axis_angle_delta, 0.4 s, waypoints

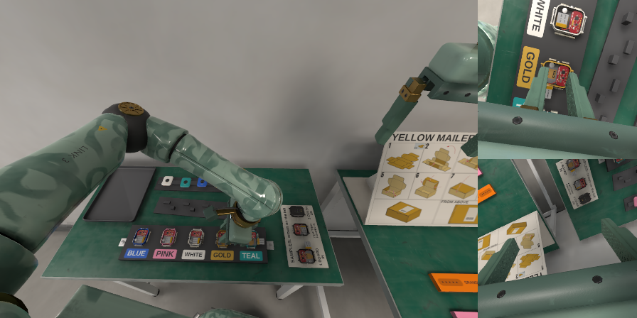R 411 -212 399, 0 0 -100, 0 100 0, 110. L 329 100 62, -10 40 -91, 98 22 -1, 25. Base. Camera 147 17 584, 66 15 -74, 22 -98 0

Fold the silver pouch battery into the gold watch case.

right position: -0.1 0.0 0.1; rotation: 0.87 -0.45 -0.20 0.1
left position: 0.0 -4.4 -1.2; rotation: 0.98 0.18 0.00 11.5
base: 0.0 0.0 0.0
